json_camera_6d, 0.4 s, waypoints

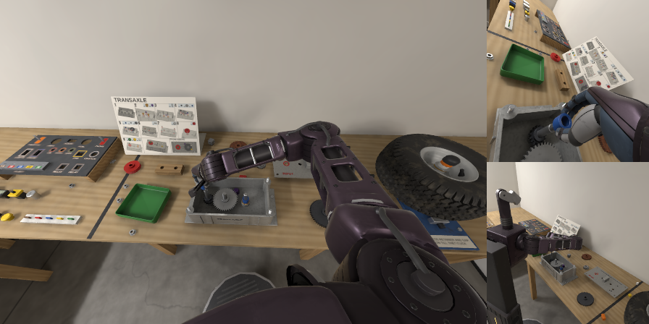R -145 79 587, -1 64 77, -68 -56 47, 21, tips 13 22 104, 20 55 105, 6 56 105, -8 36 47, -19 35 43. Base. Head -20 50. Camera 672, 0 -64 -77
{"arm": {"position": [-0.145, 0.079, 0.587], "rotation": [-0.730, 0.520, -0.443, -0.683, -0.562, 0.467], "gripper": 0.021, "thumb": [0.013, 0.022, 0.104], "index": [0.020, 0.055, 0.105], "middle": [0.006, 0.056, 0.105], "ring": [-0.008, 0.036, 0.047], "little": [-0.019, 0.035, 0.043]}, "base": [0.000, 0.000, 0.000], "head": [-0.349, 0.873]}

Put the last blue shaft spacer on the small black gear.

{"arm": {"position": [-0.145, 0.090, 0.601], "rotation": [-0.730, 0.510, -0.454, -0.683, -0.563, 0.465], "gripper": 0.006, "thumb": [0.014, 0.030, 0.103], "index": [0.019, 0.050, 0.104], "middle": [0.005, 0.054, 0.104], "ring": [-0.009, 0.036, 0.047], "little": [-0.018, 0.035, 0.043]}, "base": [0.000, 0.000, 0.000], "head": [-0.348, 0.873]}
